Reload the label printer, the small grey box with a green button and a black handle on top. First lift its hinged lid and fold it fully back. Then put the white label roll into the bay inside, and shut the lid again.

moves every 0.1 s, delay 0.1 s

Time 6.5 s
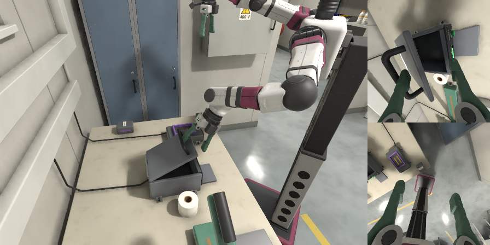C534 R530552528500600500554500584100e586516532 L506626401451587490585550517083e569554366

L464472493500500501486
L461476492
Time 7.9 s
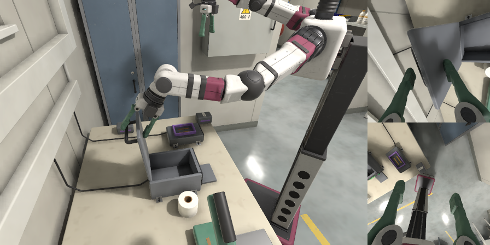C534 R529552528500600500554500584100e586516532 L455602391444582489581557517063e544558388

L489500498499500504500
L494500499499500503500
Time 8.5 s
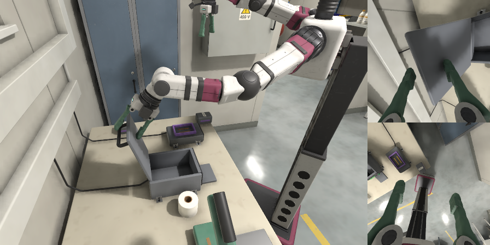C534 R529552528500600500554500584100e586516532 L451602390441580488578560516063e543559389

L511483490503492503500
L519480485505486506500
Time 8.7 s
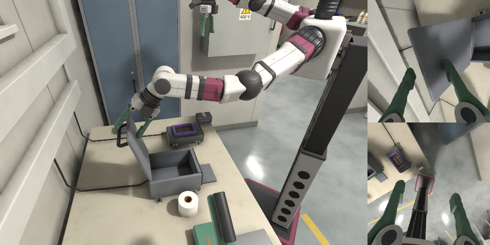C534 R529552528500600500554500584100e586516532 L453598388440579486576562522063e546557385

L526481481507481507508
L529487480508478508500
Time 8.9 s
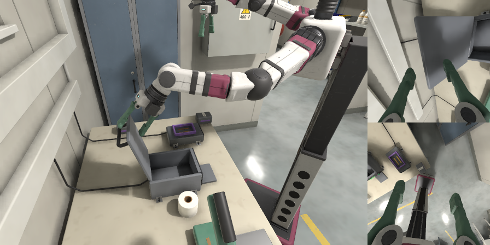C534 R529552528500600500554500584100e586516532 L459594384438576481568564535063e551552379

L529494482509477509514
L528501484511477509500
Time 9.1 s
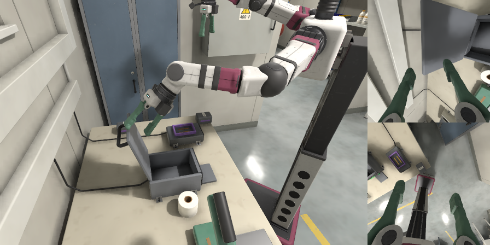C534 R530552527500600500554500584100e586516532 L464593381436574477559566547066e554549376

L528506486512477509515
L528512487513478510500
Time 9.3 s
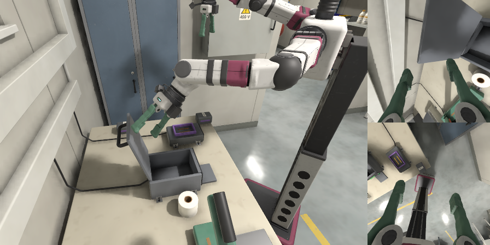C534 R530552527500600500554500584100e586516532 L470593377436571472545565562081e558542372

L530517488514479510507
L532522490516479509500
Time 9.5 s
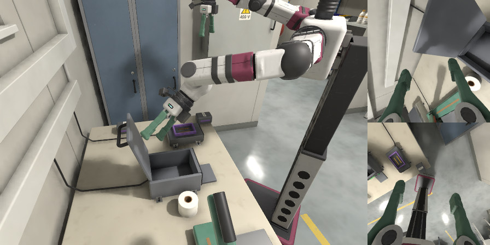C534 R529552528500600500554500584100e586516532 L478598374435568468525560576088e562531370

L533526490518480508506
L535530490519481507500
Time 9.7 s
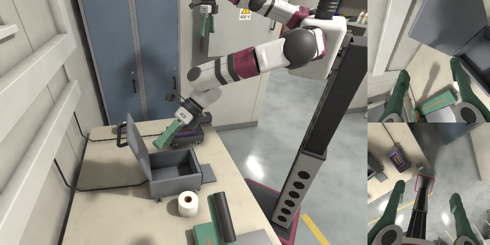C534 R530552528500600500554500584100e586516532 L485603371435568467509550586094e562526371

L536533490520481506500
L536536488521480504500
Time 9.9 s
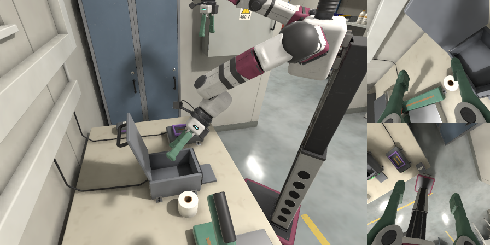C534 R529552528500600500554500584100e586516532 L493611369436570469494536593094e562525371

L537540486521480503500
L537544485520482502500
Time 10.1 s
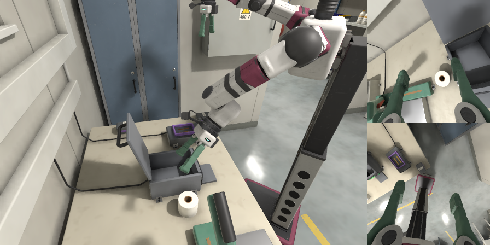C534 R529552528500600500554500584100e587516532 L501620366439573471479521596094e566530368

L534546484518484500500
L526547488513490499500
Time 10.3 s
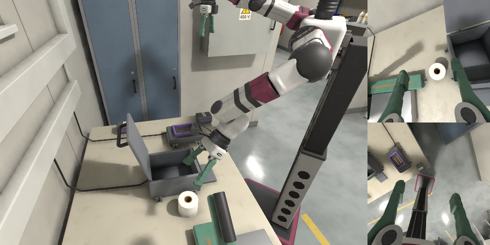C534 R529552528500600500554500584100e587516532 L508630363442577474467507594094e573539363

L517546494509496498500
L509537501505501498500
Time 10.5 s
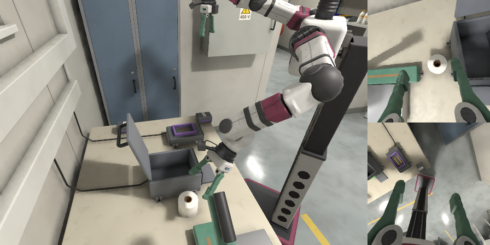C534 R530552527500600500554500584100e586516532 L512638361443579477464502593094e577545361

L503525505502503498500
L501512504500503499500
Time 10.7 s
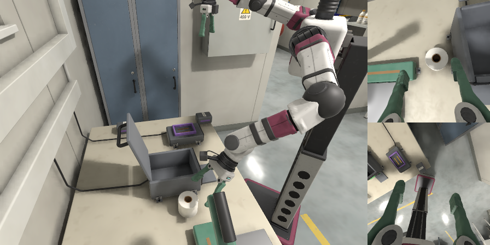C534 R529552527500600500554500584100e586516532 L513647362444581480466500594094e583558361

hold
L501499500500500500500
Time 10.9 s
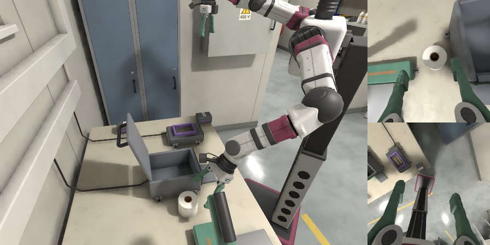C534 R529552528500600500554500584100e586516532 L513647362444581481467500595094e584559361

hold
L499501500500500500497
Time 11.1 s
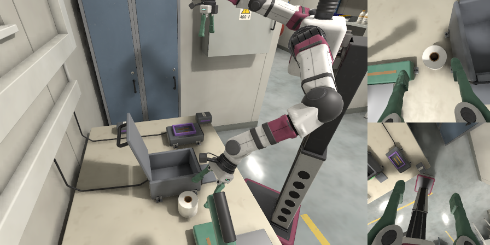C534 R529552528500600500554500584100e586516532 L513647362444581481467500595094e584559361

L493506504
L487512508
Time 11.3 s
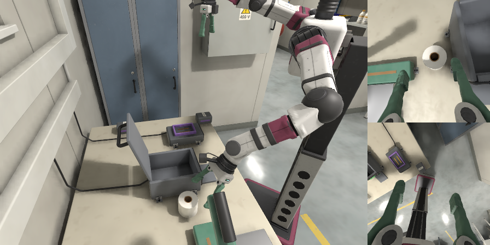C534 R530552528500600500554500584100e586516532 L513648362444581481467500595094e584560361

L483518506
L482522501
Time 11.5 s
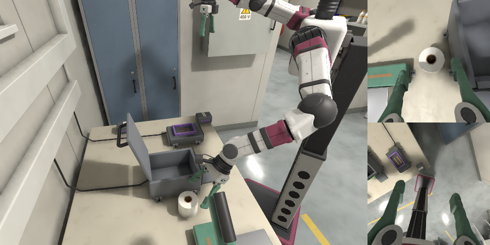C534 R529552528500600500554500584100e586516532 L508652364444581481467500595091e583568364

L484522498
L487519497500500500469
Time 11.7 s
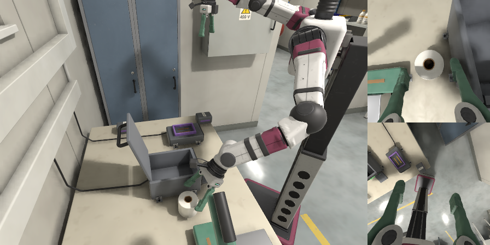C534 R529552528500600500554500584100e586516532 L504657364444581481467500595091e581575368

L490515496
L493511497
